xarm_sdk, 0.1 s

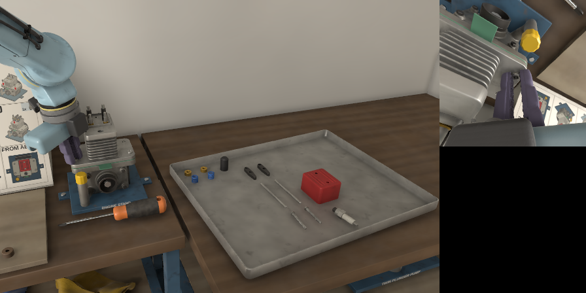R 543 -140 104, 8 -12 -99, -66 74 -15, 9. Base. Camera -201 -146 507, 81 -33 -48, -36 -93 3
arm.set_servo_cartesian([542.7, -140.3, 104.3, -171.7, -1.2, -138.2])
arm.set_gripper_position(104)
base.move(0.0, 0.0, 0.0)

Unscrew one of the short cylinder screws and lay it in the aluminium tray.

arm.set_servo_cartesian([543.6, -139.5, 102.8, -173.3, -5.2, -109.9])
arm.set_gripper_position(0)
